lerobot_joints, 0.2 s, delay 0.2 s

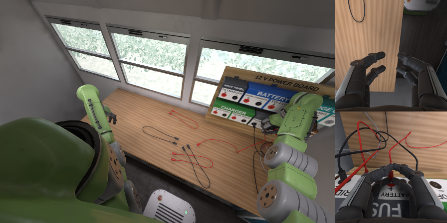R joints 17 54 10 41 135 129 23, 673 -371 219, 4 0 -100, -8 100 0, 0, tips 18 0 145, 18 8 147, -18 8 144, -18 -10 145. L joints 53 -18 85 48 66 -155 14, 325 526 223, 0 0 -100, -100 -2 0, 26, tips 18 21 147, 18 -21 147, -18 -21 147, -18 21 147. Torso joints 740. Base. Camera 102 32 823, 59 26 -76, 40 -92 0
{"right_j1.pos": 16.7, "right_j2.pos": 54.0, "right_j3.pos": 9.9, "right_j4.pos": 41.1, "right_j5.pos": 134.8, "right_j6.pos": 128.7, "right_j7.pos": 22.5, "right_grip.pos": 0, "right_thumb_x.pos": 18.5, "right_thumb_y.pos": -0.4, "right_thumb_z.pos": 145.2, "right_index_x.pos": 18.4, "right_index_y.pos": 8.3, "right_index_z.pos": 146.9, "right_middle_x.pos": -18.4, "right_middle_y.pos": 7.9, "right_middle_z.pos": 144.4, "right_ring_x.pos": -18.4, "right_ring_y.pos": -10.1, "right_ring_z.pos": 144.7, "left_j1.pos": 53.4, "left_j2.pos": -17.9, "left_j3.pos": 85.3, "left_j4.pos": 48.3, "left_j5.pos": 66.4, "left_j6.pos": -155.3, "left_j7.pos": 14.3, "left_grip.pos": 21, "left_thumb_x.pos": 18.4, "left_thumb_y.pos": 21.2, "left_thumb_z.pos": 146.6, "left_index_x.pos": 18.4, "left_index_y.pos": -20.9, "left_index_z.pos": 146.7, "left_middle_x.pos": -18.4, "left_middle_y.pos": -20.9, "left_middle_z.pos": 146.7, "left_ring_x.pos": -18.4, "left_ring_y.pos": 20.9, "left_ring_z.pos": 146.7, "t1.pos": 740.0, "forward.pos": 0.0, "left.pos": 0.0, "turn_left.pos": 0.0}

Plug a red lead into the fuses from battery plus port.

{"right_j1.pos": 16.6, "right_j2.pos": 53.9, "right_j3.pos": 10.1, "right_j4.pos": 41.0, "right_j5.pos": 134.7, "right_j6.pos": 128.9, "right_j7.pos": 22.3, "right_grip.pos": 2, "right_thumb_x.pos": 18.2, "right_thumb_y.pos": -14.1, "right_thumb_z.pos": 144.2, "right_index_x.pos": 18.4, "right_index_y.pos": 13.1, "right_index_z.pos": 145.3, "right_middle_x.pos": -18.4, "right_middle_y.pos": 9.9, "right_middle_z.pos": 144.5, "right_ring_x.pos": -18.4, "right_ring_y.pos": -11.1, "right_ring_z.pos": 144.7, "left_j1.pos": 53.3, "left_j2.pos": -17.9, "left_j3.pos": 85.3, "left_j4.pos": 48.3, "left_j5.pos": 66.4, "left_j6.pos": -155.3, "left_j7.pos": 14.3, "left_grip.pos": 20, "left_thumb_x.pos": 18.4, "left_thumb_y.pos": 20.5, "left_thumb_z.pos": 147.0, "left_index_x.pos": 18.4, "left_index_y.pos": -20.6, "left_index_z.pos": 146.8, "left_middle_x.pos": -18.4, "left_middle_y.pos": -20.6, "left_middle_z.pos": 146.8, "left_ring_x.pos": -18.4, "left_ring_y.pos": 20.6, "left_ring_z.pos": 146.8, "t1.pos": 739.9, "forward.pos": 0.0, "left.pos": 0.0, "turn_left.pos": 0.0}
